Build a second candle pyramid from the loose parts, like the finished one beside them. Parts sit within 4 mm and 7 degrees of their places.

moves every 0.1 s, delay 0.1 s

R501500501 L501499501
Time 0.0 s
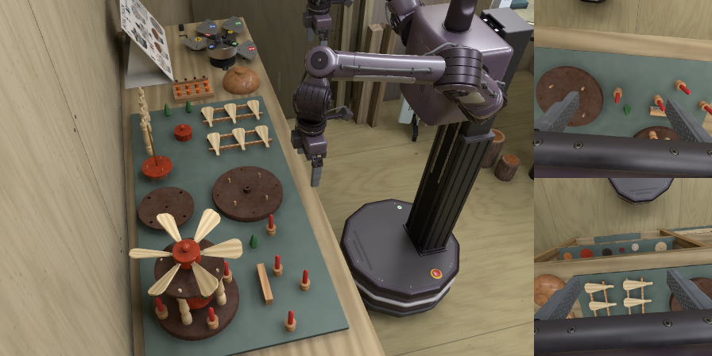C546 R543701578500600500523500403110e586633641 L531714460500600500523500403110e607642462

R501497501 L501497500
R501490500e498491498 L502490500e497492502
R502481500e498482498 L502481501e497483501
R502476500e499477497 L502476501e497479502
R502475501e500478496 L502476500e496480504
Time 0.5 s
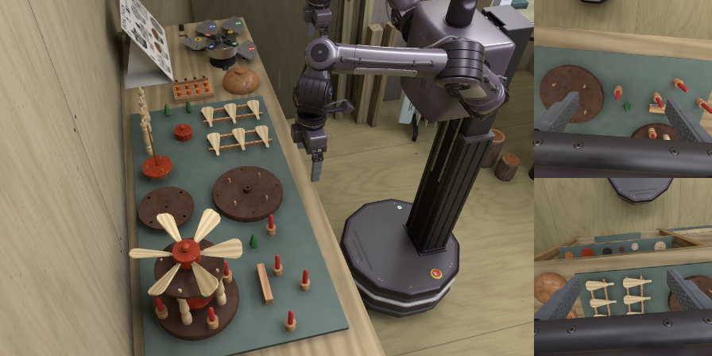C546 R543695578500600500523500403110e586629641 L531708460500600500523500403110e607637462

R501477501e499479497 L501477500e496481504
R501483500e497481499 L501483501e496482501
R501492500e495488500 L501492501e497489499
hold
hold
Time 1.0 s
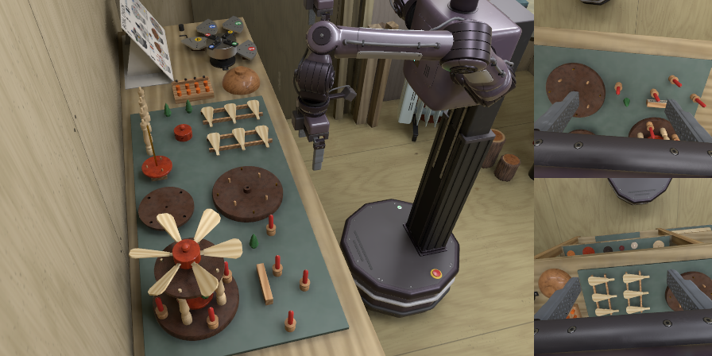C546 R543686578500600500523500403110e586618641 L531699460500600500523500403110e607627462

hold
hold
hold
B503500501
B511500505
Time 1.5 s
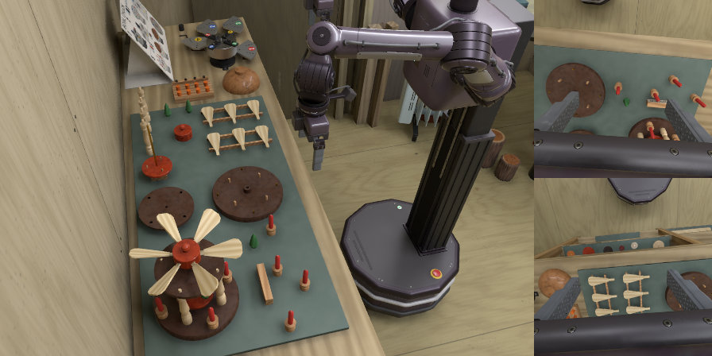C546 R543686578500600500523500403110e586619642 L531699460500600500523500403110e607627462

B520500509
B528501512
B535501514
B541501516
B543501518
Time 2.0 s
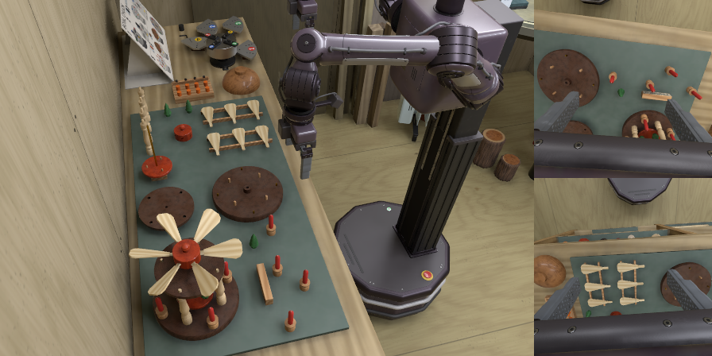C546 R529686570500600500526500404110e571619636 L521700452500600500527500404110e599628458

B544502519
B543502518
B540501516
B535501515
B529501513
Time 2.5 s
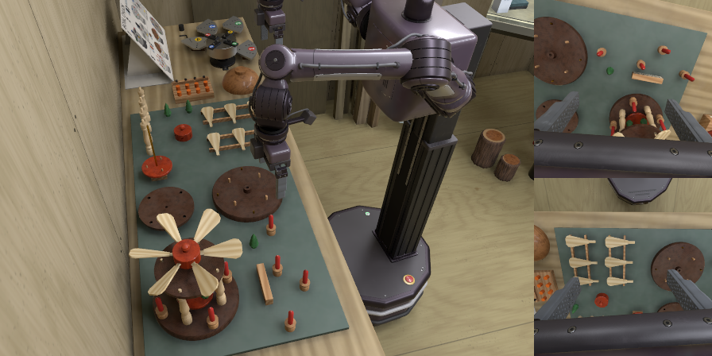C546 R506686555500600500533500406110e544619624 L507699437500600500533500406110e584627447

L503498502 B522500509
B514500505
hold
hold
hold
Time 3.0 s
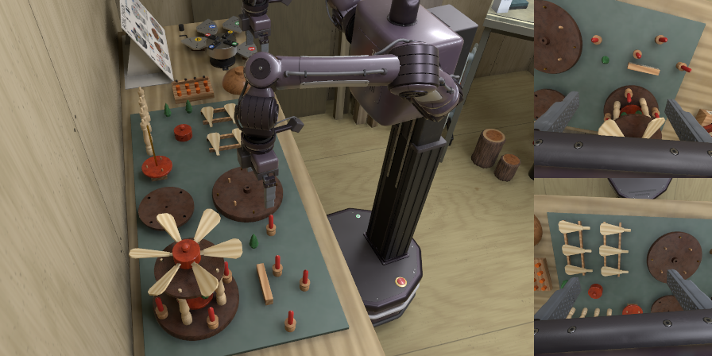C546 R498686550500600500535500406110e532619618 L501699431500600500535500406110e578627442

hold
hold
hold
hold
hold
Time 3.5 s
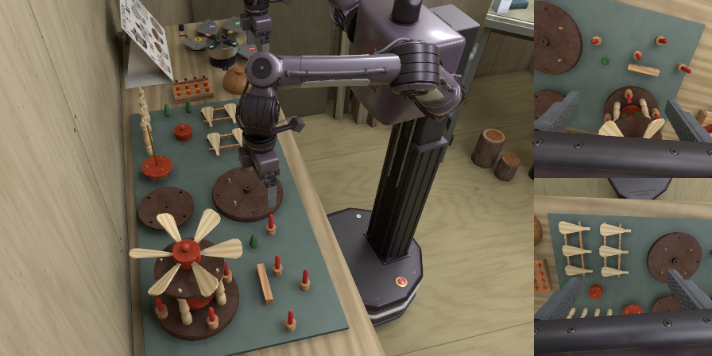C546 R498686550500600500535500406110e532619618 L502700431500600500535500406110e577627443

hold
R502499501
R500500502 L501500501
R497499503499500500500
R494498506498500501500
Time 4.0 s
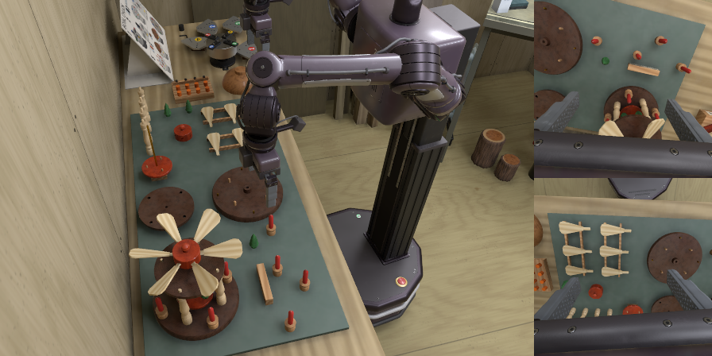C546 R498686550500600500535500406110e532619618 L502699431500600500535500406110e577627443

R491497509498499502500
R490497512497499502500e506500508
R487496515496499503500e508500511
R485495518495499503500e507503514
R482496521495498504500e507505516
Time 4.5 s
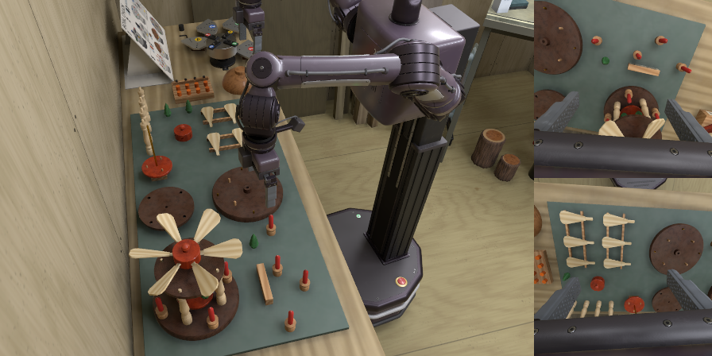C546 R492685556496600494537495407110e535619624 L502699431500600500535500406110e577627443

R480497524494498504500e508506518
R479497527494497505500e510508521
R479498529493497505500e511510522
R479500531492496506500e511513524
R479502531492496506500e511516525
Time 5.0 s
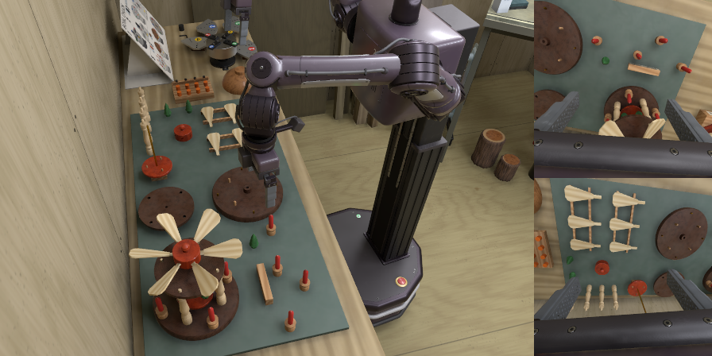C546 R480684570489598481542487410110e541624636 L502699431500600500535500406110e577627443

R480505531491495507500e510519524
R481509531491494507500e510522525
R482513529491494508500e509525524
R483517526491493509500e507528523
R485521522491491509500e506531521
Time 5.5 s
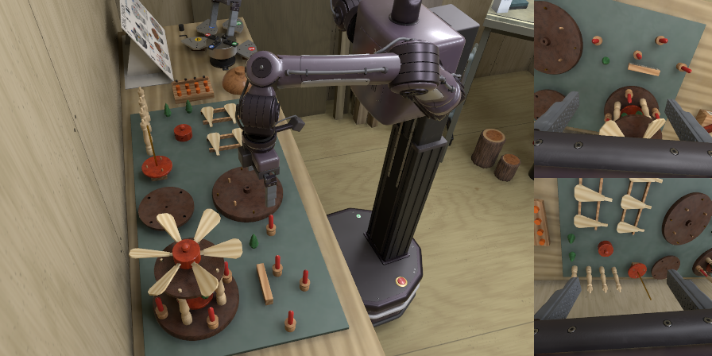C546 R468689587480590462554478419110e547636651 L502699432500600500535500406110e577627443

R486524517492489510500e504533519
R488526512494487512500e502534516
R491526505496485514500
R494525498499484516500e499533510
R497523493502482517500e497530507
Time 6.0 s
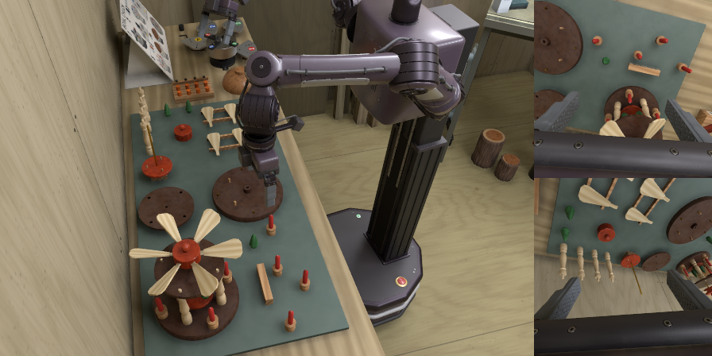C546 R460703593473579445577484438110e550655661 L502699432500600500535500406110e577627443

R499520489505480518500e493528503
R500516485507478519500e490527501
R501514481508477519500e487525499
R501512478509477519500e484524498
R501509475510476520500e483523495
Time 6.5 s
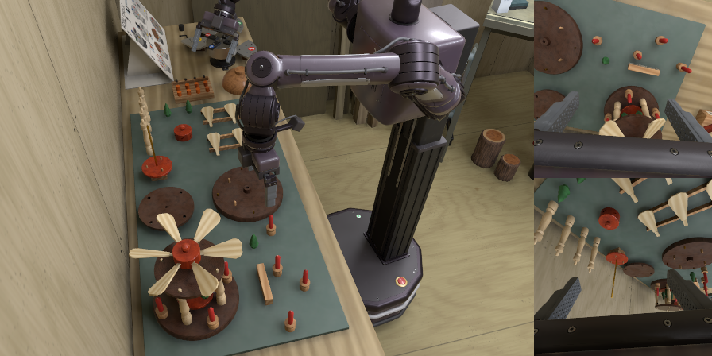C546 R459713586469575441595519474110e547669663 L502699432500600500535500406110e577627443

R502507472511474521500e482521493
R503506470511474521500e480516491 Le497500502
R502502468512474522500e479513490
R503500466514471524500e476510488
R503499468515473523500e476505487
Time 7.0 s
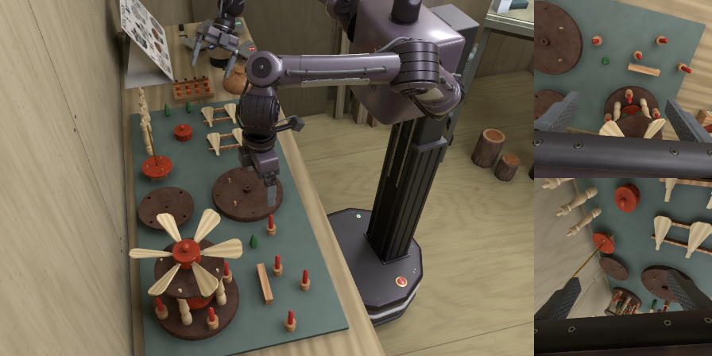C546 R459716570467574442579555527110e538677659 L502699432500600500535500406110e577627443

R503497471514475522500e479500488
R504496473515475522500e480496488
R504495476515476521500e481495487
R504494478515477520500e482493486
R503494481516478520500e483490486 Le496499501
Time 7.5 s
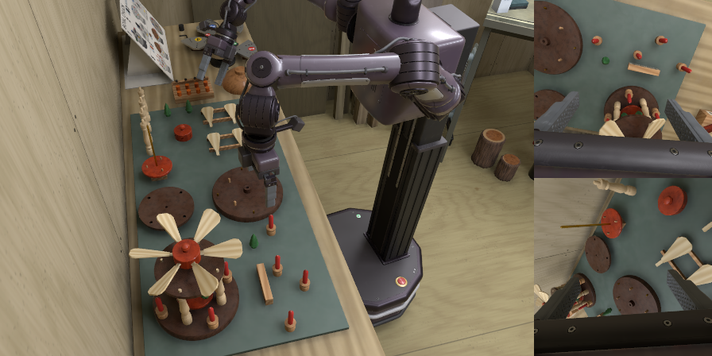C546 R460715555463576447529564571110e528677653 L502699432500600500535500406110e577627443

R502494484516479520500e486488487
R502493486516480518500e487487488
R502492488515482517500e488488488
R501493491514484516500e490489489 L502499500
R501494494514485515500e492488490
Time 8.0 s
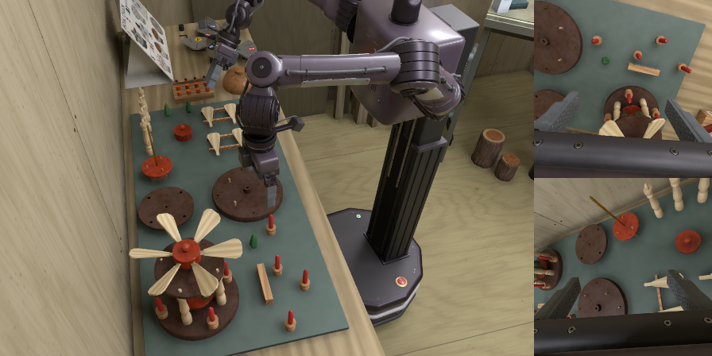C546 R460712547455577454479541589110e521670647 L502699431500600500535500406110e577627443

R500493495513487513500e494486492
R500493496512488512500e494487491
R500494497511490510500e495488492
R500495498509492509500e496491493
R499495499507494507500e497493495
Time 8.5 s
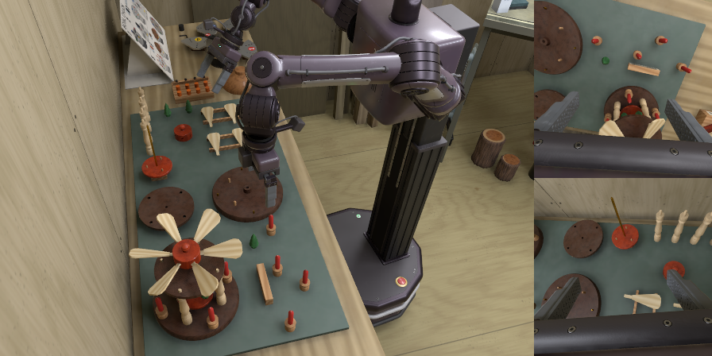C546 R460709545448576461452512587110e518664643 L502699431500600500535500406110e577627443

R500496500506495505500e497494495
R501497500505496504500e498494496
R501497500503498503500
R501498500
hold
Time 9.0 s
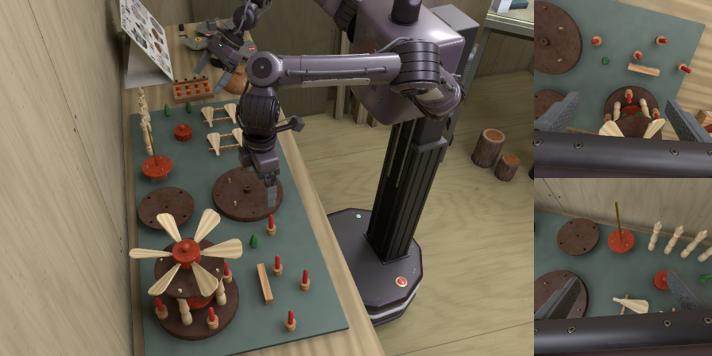C546 R459707545444574464445500584110e518660641 L502699431500600500535500406110e577627443

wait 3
R502499500
R503498500
hold
hold
R492503494500498500460 L504504497499504500460
R481506486501495499460 L507508494497508499460
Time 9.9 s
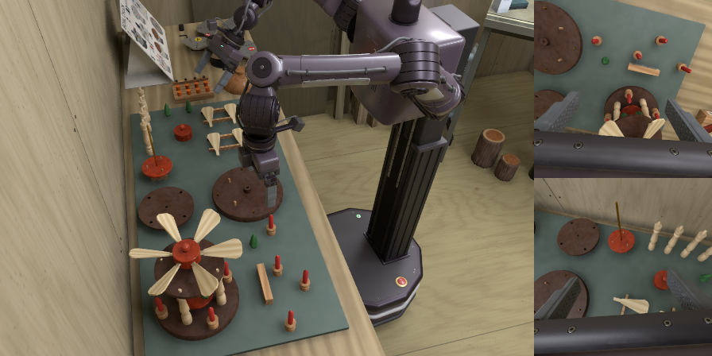C546 R459707544444574463445500584110e518660641 L502699431500600500534500406110e577627443

R472509478502494498460 L509512491496512499460
R465510473502493498500 L509515490495514499500
R462512471502492498460 L511517488495516499500
R461512471502491498460 L512517488495517499500
R461512472502491498463e481499457 L513517488494517499500
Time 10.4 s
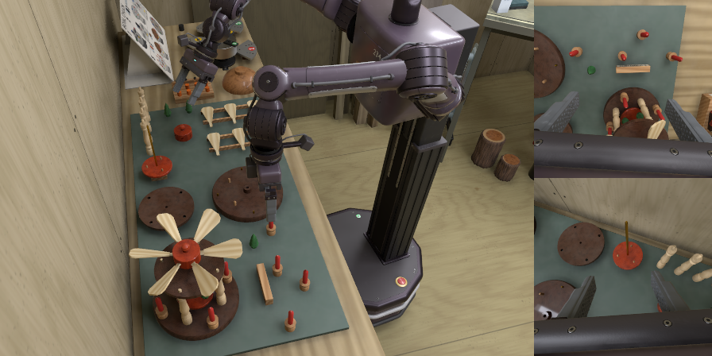C546 R441713531453578459435500576063e508660628 L506708426501600491509491401103e580628440

R461511472502492498500e483498452 L512516489494517499460
R463510473501492499500 L512516489494517499463
R466509474501493499500 L511517488494517499500
R473509480502495499500 L511517488494517499500
R481505486501496499500 L511517489494517499500
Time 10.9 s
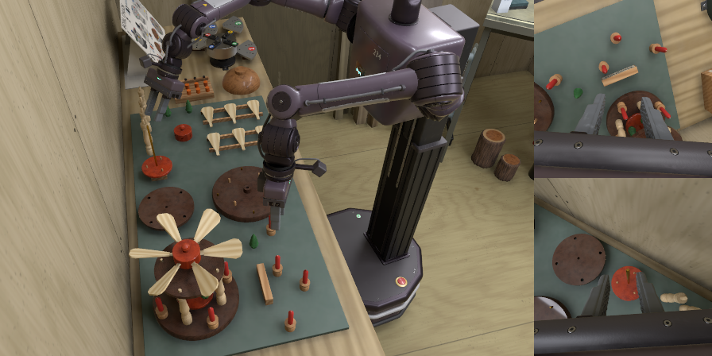C546 R420719516462581456424500565033e500660603 L512717419499598480477480405044e586629436

R491502494 L512517489494516499500
L512516490494516498500
L511515490494517498500
L510516490494517499500
R501499501 L510516490495516499500
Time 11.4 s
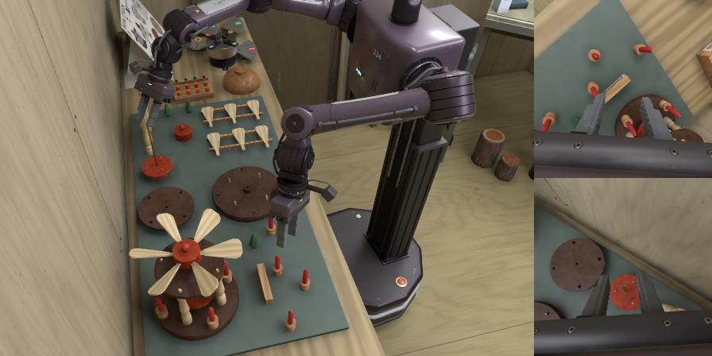C546 R416721513464582455422500563033e499661594 L517727413493595470447471420044e592634429

L509514491496514499500
L507511493496511499500
L505508495497508500500
L503503498498505500500
L502500501
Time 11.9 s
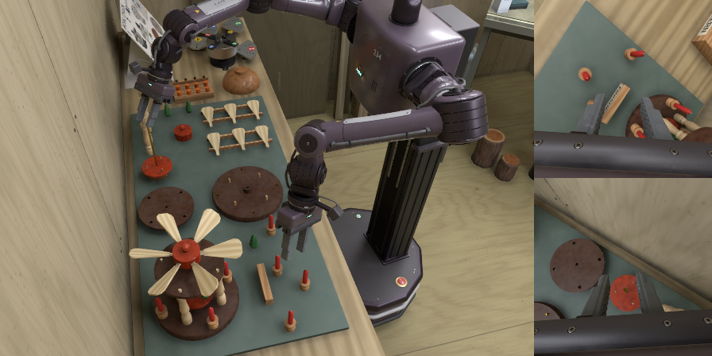C546 R416721513464582455422500563033e499661594 L521734408487593466431467435044e598640423

hold
hold
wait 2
L502498501
R502499502
hold
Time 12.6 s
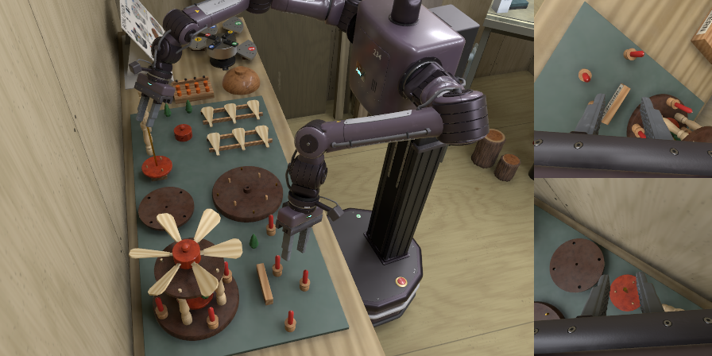C546 R416721513464582455422500563033e499661594 L521733408487593466430467436044e598641423

hold
hold
R501507502
R502514503500499500500
R502520503
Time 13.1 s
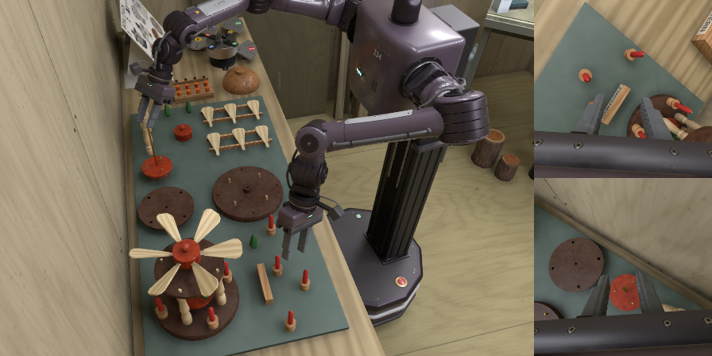C546 R416723514464582455422500563033e499662594 L521733408487593466430467436044e598640423

R501522502 L501499502
R501518502
R501513502
R502506502
hold
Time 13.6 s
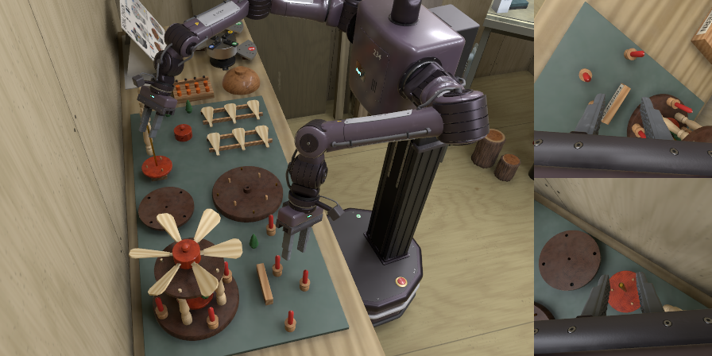C546 R416732514464582455422500563033e498666595 L521733409487593466430467436044e598640423

hold
R501499501500500500467
hold
hold
hold
hold
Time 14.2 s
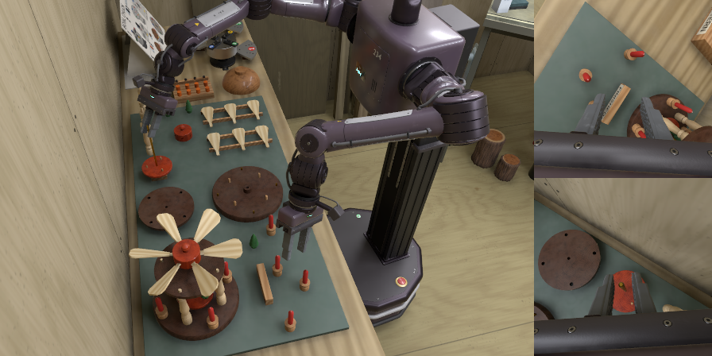C546 R416732514464582455422500563015e498667595 L521733408487593466430467436044e598640423

hold
hold
hold
R502488501 L501499501499503500500e499508496
R502477501 L501499501497508500500e502513493
R502470501 L501499500496511499500e503513493
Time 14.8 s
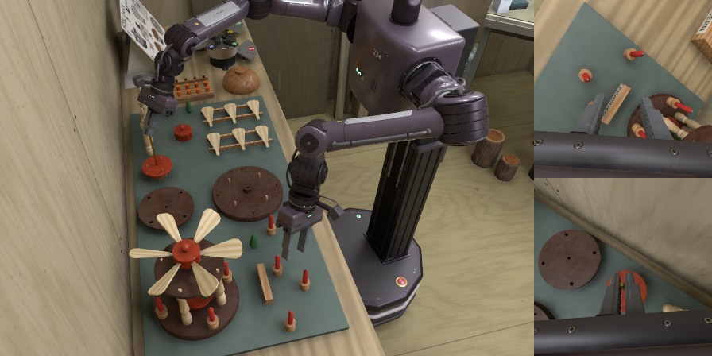C546 R416731514464582455422500562005e498666595 L521733409487593465429467438044e599642422

R506471500 L500498500495514499500e503512494
R522481495 L500499501495516499500e506513493
R539492490 L500499501495516499500e506512494
R549498488 L500498501494516499500e506513494
R553501486 L499498501494516499500e506514494
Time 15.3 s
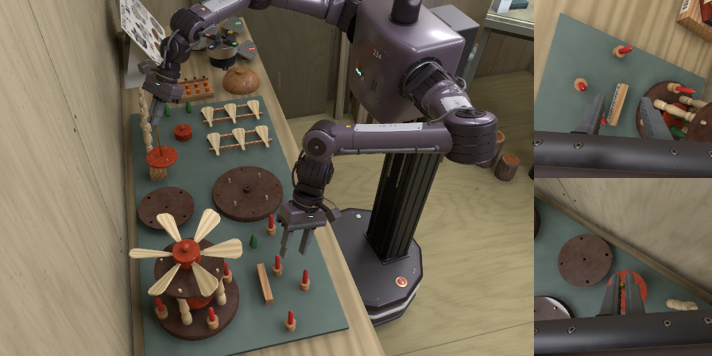C546 R425720511464582455422500563005e500660599 L520733408479590462415464461044e604649418

R554502485 L499499501494516499500e507513495
R553502485 L499499501494517499500e508515495
R553502485 L499499501494517499500
R554501485 L500499501495516498500e510514496
R555502485 L500498501495516499500
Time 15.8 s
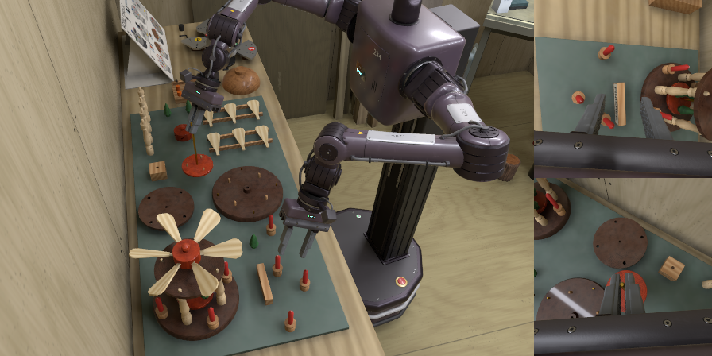C546 R454721503464582455422500563005e501660605 L519733408469586460407464494044e610657415

R553501486e499496487 L500499502494516499500
R551501486e499493484 L499498502494517499500e510512498
R547502487 L498498502494517499500
R538502490 L499499502495515499500
R527500494 L499499502496513499500e508511499
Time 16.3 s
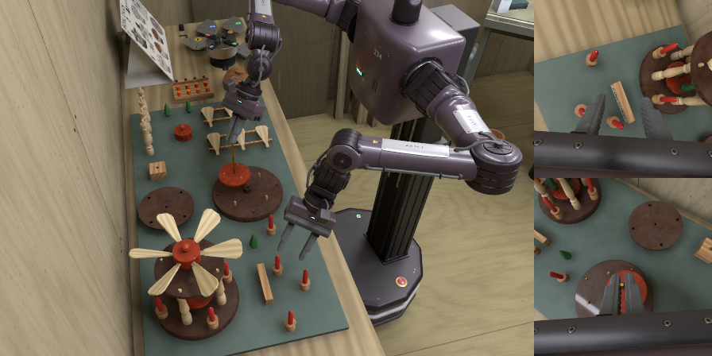C546 R482722494464582455422500563005e500657599 L519733408459583463409467527044e618664413

R514500498 L500499502496511499500
L501499502497508499500
R501499502 L500498502498505500500
hold
hold
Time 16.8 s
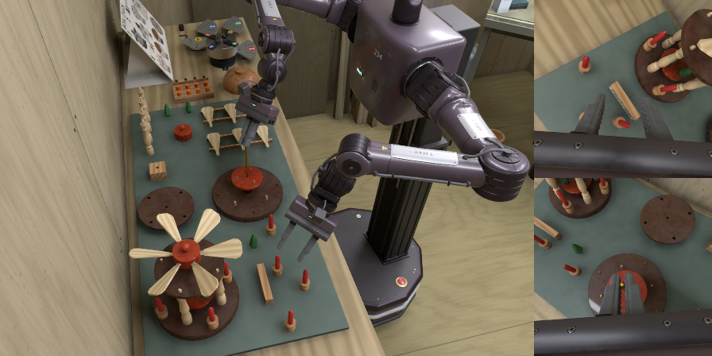C546 R489722492464582455422500563005e500657596 L518733408453582466416471545044e622668413

hold
R500504500
R500508500
R501510500
R501509501
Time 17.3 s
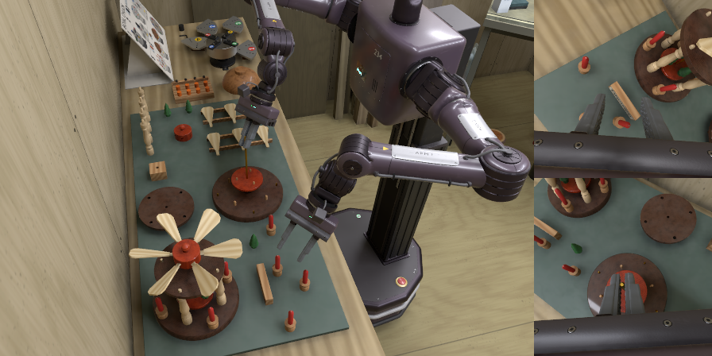C546 R489724492464582455422500563005e500658595 L518733408453581466416471545044e622668413

R501509502
R501510502
R501509502
R501507501
hold
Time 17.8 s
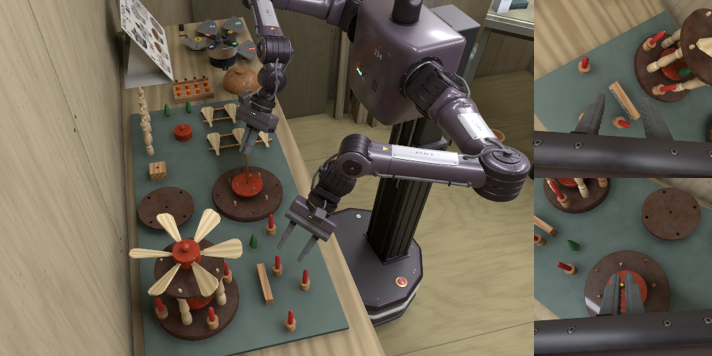C546 R489730492464582455422500563005e499661595 L518733408453581466416471545044e622668413

hold
hold
R501500502501500500522
hold
R500500502500500500500
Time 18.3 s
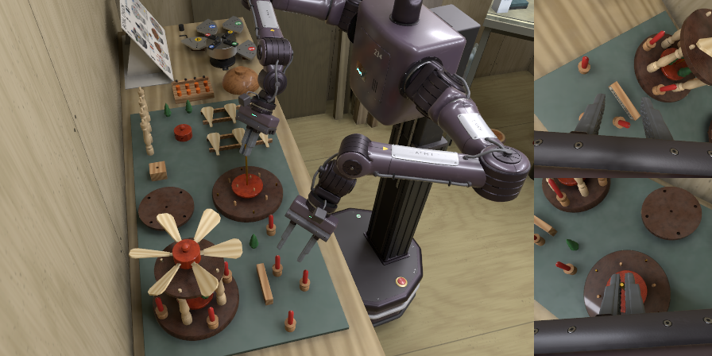C546 R489731492464582456422500563005e499661594 L518733408453581466416471545044e622668413

hold
hold
R501499501
hold
hold
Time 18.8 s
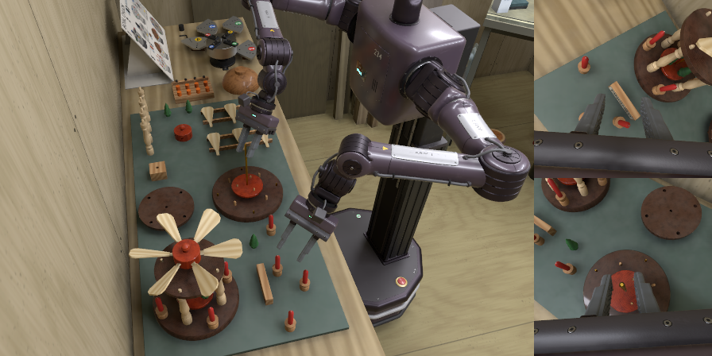C546 R489731492464582456422500563027e499661594 L518733408453581466416471545044e622668413

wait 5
R500500502
hold
hold
hold
R506493508 L500499502499503500500
R511489517500500500517 L500499502498507500500
R506491527500503500500 L501498503496511499500
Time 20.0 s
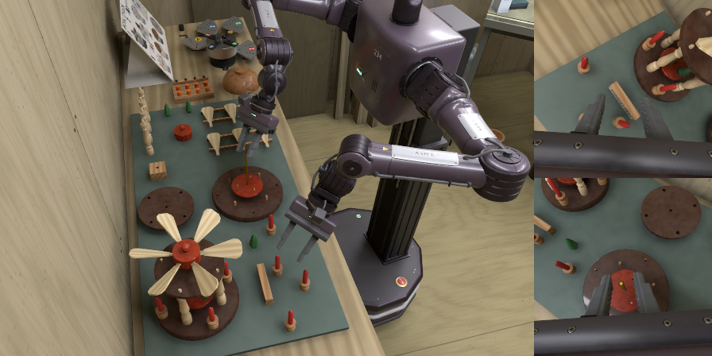C546 R489730493464582456422500563027e499661595 L518733408453581466416471547044e623669413

R496497536500507500500 L500498503495514499500
R484505542500511499500e504503530 L499499503495516499500
R477511546500513499500e506505532 L499499502495516499500
R474513546500514499500e507507531 L500499502494516499500
R474513547501514499500 L500499502494516499500
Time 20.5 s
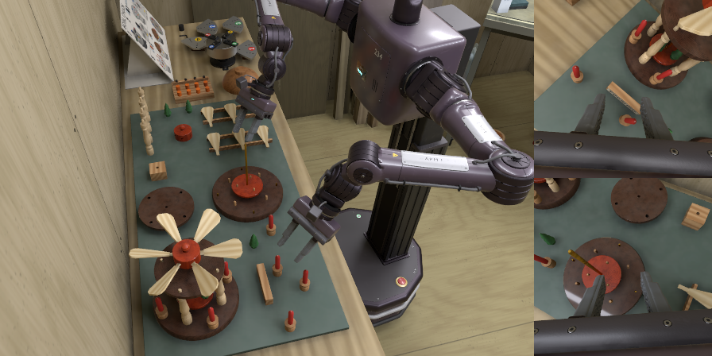C546 R485731512459582461432500573044e502661611 L518732409446580472431477569044e628672414

R475513547501514499500 L500498503495516499500
R474513547500515499500 L501499503495516499500
R473513546500515499500 L500499503494517499500
R471513545500514499500 L500499502494517499500
R469513543501514499500e509505517 L500499502495516499500
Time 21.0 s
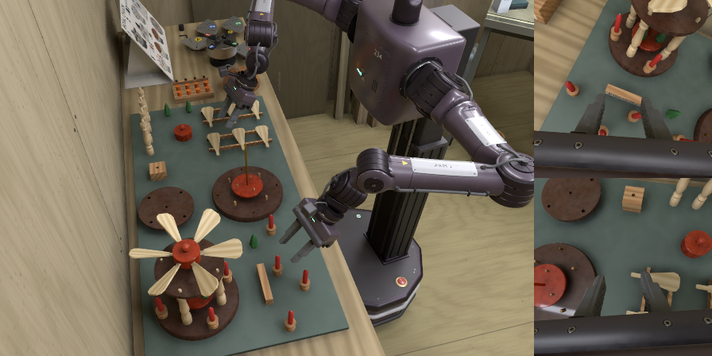C546 R470738537452584474455501589044e507666628 L517732410441579482455487589044e633675415

R468513542501514499500e507503512 L500499502495515499500
R467512540500514499500 L501499502495515499500
R466513539500515499500 L501499502495514499500
R464513537500515500500 L501498502496511499500
R462513536500514500500 L501499502497508499500
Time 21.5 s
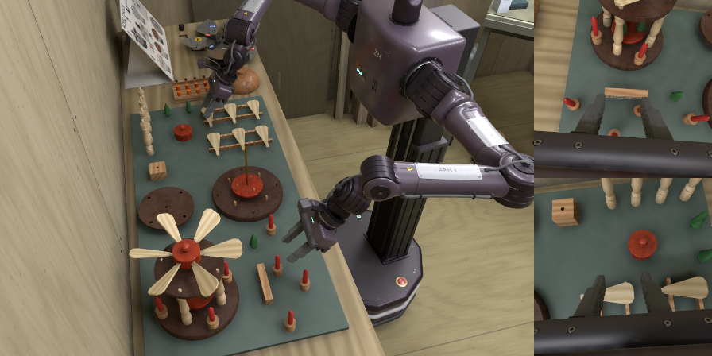C546 R452746559449585488480501598044e512670636 L517732410439579492483497598044e635677416

R461512535501514499500
R462512533501514499500
R461512532500514499500e490501485
R461512532500514500500
R463510531500513500500
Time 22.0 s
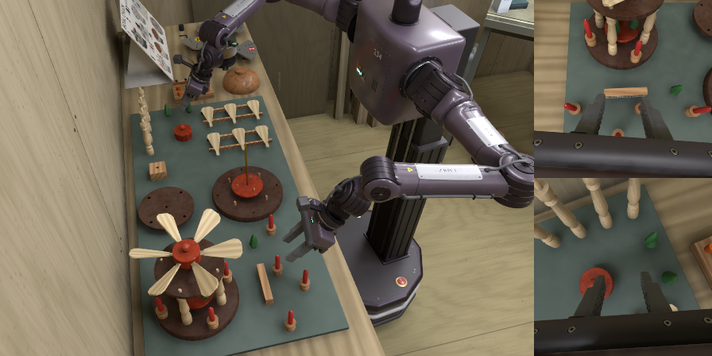C546 R430753578449586503507501600044e509672633 L517732411439579494490500599044e635676416

R467511528500512499500
R474508522500510500500
R482505515501507500500
R492502508
R499499503500501501500
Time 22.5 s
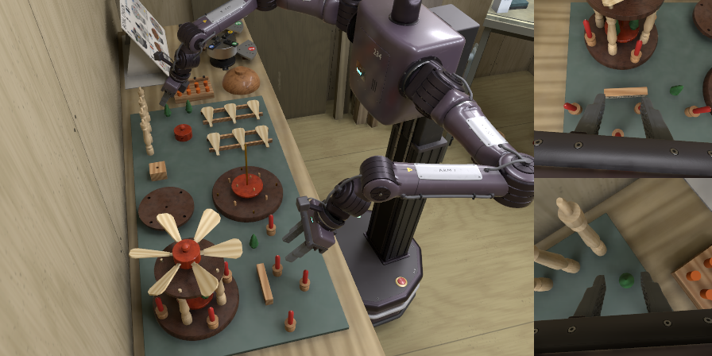C546 R413759591452587514528500596044e504675624 L517732411439579494490500599044e635676416

L501499501
hold
hold
hold
R500500499
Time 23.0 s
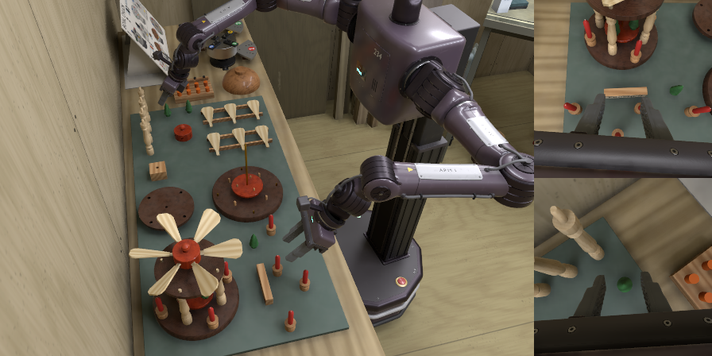C546 R412759592452586514528500596044e504675624 L517732411439579494490500599044e635676416

R501500499 L501500500
hold
L501499501
hold
hold
R502509501
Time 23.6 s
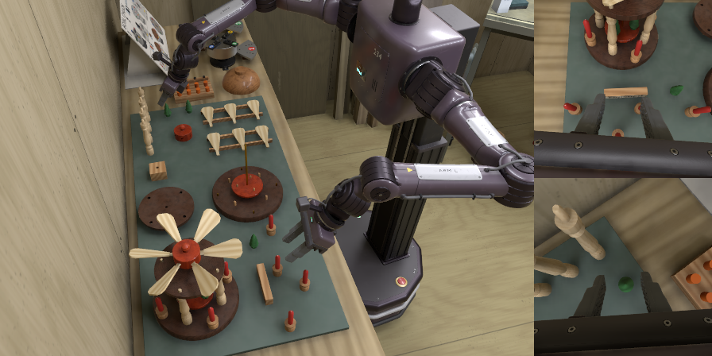C546 R412759591452586514528500596044e504675623 L517733411439579494490500599044e634676416

R503519502500501499500
R503526502
R501528501
R501525501
R502518500
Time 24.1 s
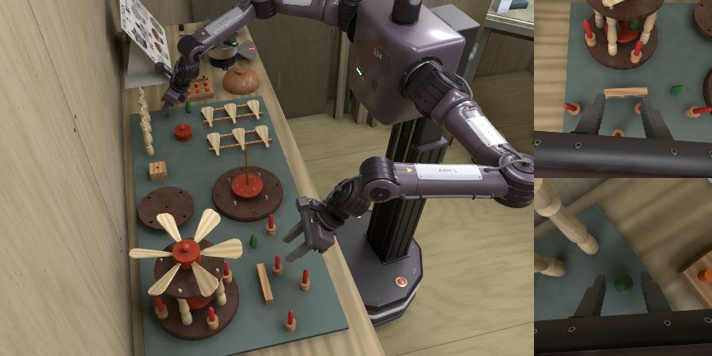C546 R413771592453587515529500596044e503680621 L517733411439579494490500599044e634676416

R502508501
hold
R501499501
R501499501500500500482
hold
hold
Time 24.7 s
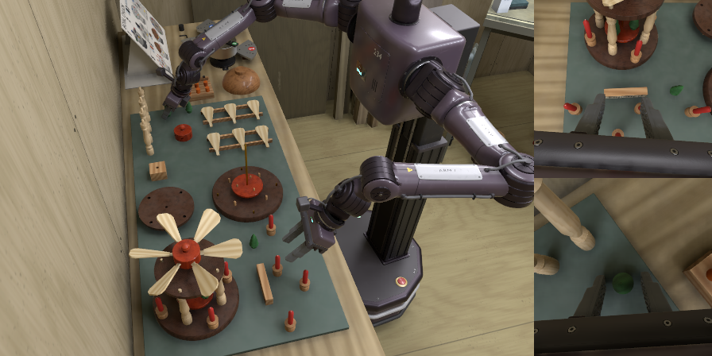C546 R413774592453587515529500596044e503683620 L517732411439579494490500599044e635676416

R501499500
hold
R501499501499500500497
hold
R501499501500500500490
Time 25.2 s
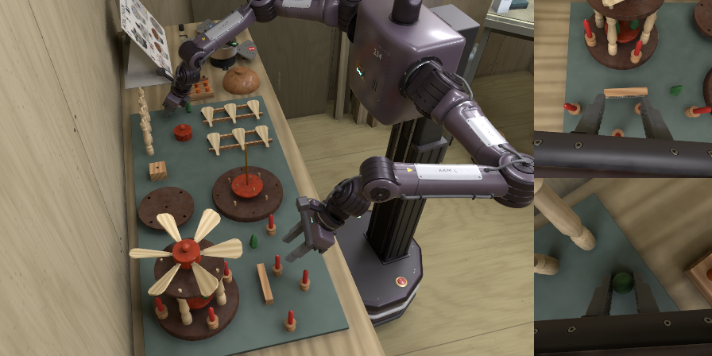C546 R413774592453587514529500596026e503683620 L517733411439579494490500599044e634676416

hold
R501498500
R503489498500498501500
R505479495500495501500
R508478489500489500500
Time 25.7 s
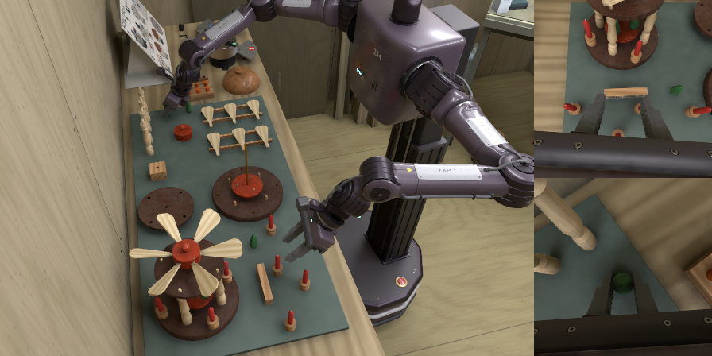C546 R413773591452587514528500596025e503682621 L517733411439579494490500599044e634676416

R512483482500484500500
R514486478500482500500e503489509
R514487477500481500500
R514487477500481500500
R515486477499481499500
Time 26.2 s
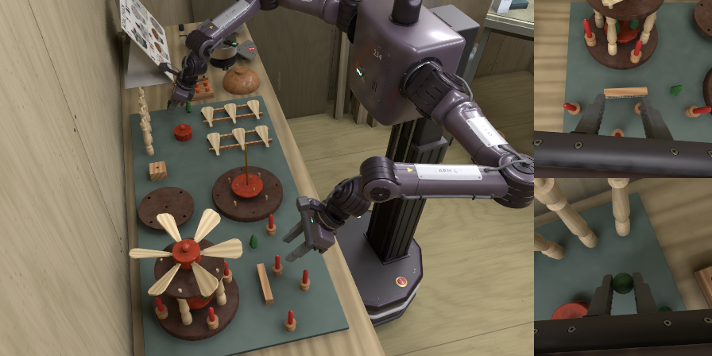C546 R419763581450587500500500600025e506676628 L517733411439579494490500599044e634677416

R515486477499481499500
R515486477500481500500
R515486478500481500500
R515486478500481500500
R516487477500481500500
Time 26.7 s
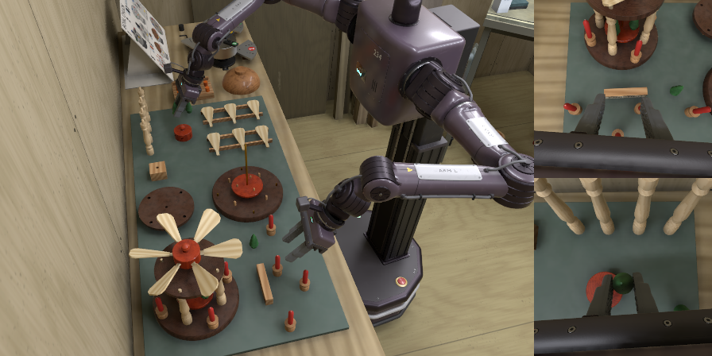C546 R427756569454587482464500593025e509672632 L517732411439579494490500599044e634677416

R516486477499481500500
R516487478499481500500
R516488478500481500500
R516489479500481500500
R516490478500481500500e496491492
